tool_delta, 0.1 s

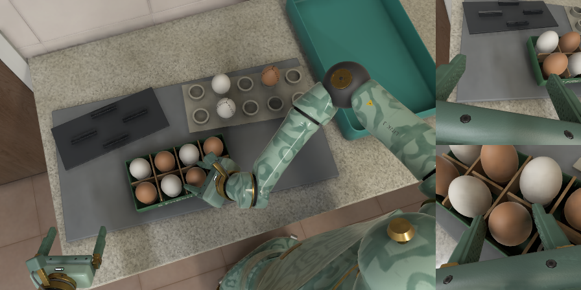R -61 970 251, -63 70 33, 47 0 88, 58. L -313 872 96, -1 54 84, 100 0 1, 100. Base. Camera 1044, 0 94 33, 100 0 0

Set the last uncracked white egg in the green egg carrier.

R506500494500500500500 L500500500500500500500 B500500500
